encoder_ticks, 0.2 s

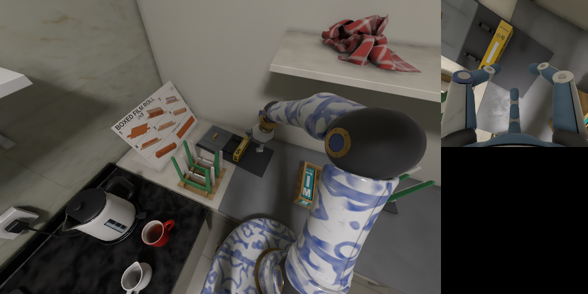R joints -16 22 10 106 -7 35 126, 527 209 958, 27 12 -95, -9 -98 -15, 55, tips 0 -35 146, 31 18 147, -30 18 146. Torso joints 508. Base. Camera 9 181 1526, 57 25 -78, 40 -92 0
1870,2299,2165,3254,1968,2448,3481,55,0,-35,146,31,18,147,-30,18,146,508,0,0,2048

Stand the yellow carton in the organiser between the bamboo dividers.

1824,2409,2162,3092,1971,2605,3514,54,0,-35,146,31,18,147,-30,17,146,508,0,0,2048
